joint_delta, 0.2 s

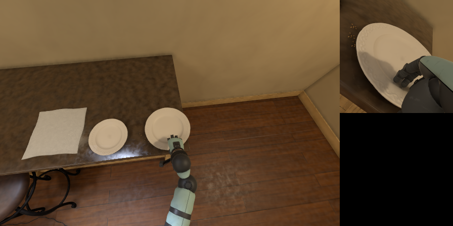R joints 11 1 97 -35 -60 8, 462 27 180, 0 0 -100, 95 30 0, 86, tips 15 -4 124, 25 95 126, 5 97 125, -15 97 122, -38 93 108. Torso joints 552. Base. Head 9 62. Camera 264 10 979, 47 7 -88, 15 -99 0

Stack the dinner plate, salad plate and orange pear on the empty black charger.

R559457544422488525486t500500500i500501500m500491500r500500500l499503498 B500500500 E501500
